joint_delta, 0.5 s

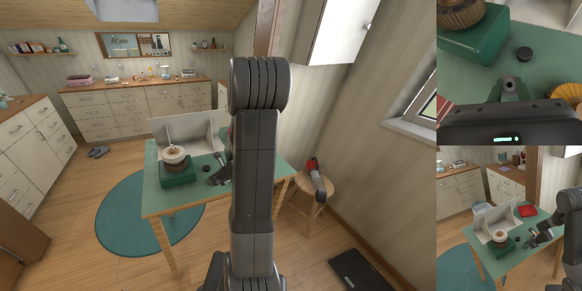R joints -21 30 109 78 29 69, 432 243 23, 29 62 -72, 91 -42 0, 29. Torso joints 394. Base. Camera -85 29 613, 78 26 -57, 32 -95 0

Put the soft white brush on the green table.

R501504499505500493521 B500500500
